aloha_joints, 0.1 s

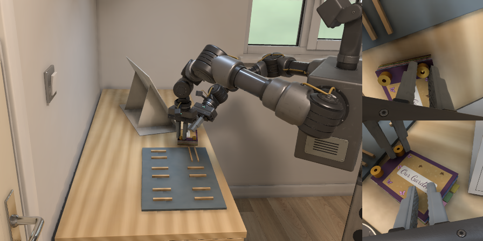R joints 85 34 -105 89 -21 13 -106, 621 -67 857, 21 77 -60, 97 -26 0, 14. L joints 104 -7 -128 61 -60 31 75, 616 34 859, 0 0 -100, 100 5 0, 17. Torso joints 657. Base. Camera -55 1259 1483, 45 -81 -37, -87 -50 4
[1.822, -0.130, -2.239, 1.067, -1.045, 0.548, 1.307, 0.16, 1.482, 0.585, -1.834, 1.546, -0.375, 0.235, -1.843, 0.13, 0.657, 0.000, 0.000, 0.000]

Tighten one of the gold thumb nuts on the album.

[1.822, -0.136, -2.245, 1.058, -1.044, 0.556, 0.826, 0.12, 1.476, 0.578, -1.842, 1.537, -0.382, 0.235, -1.846, 0.13, 0.657, 0.000, 0.000, 0.000]
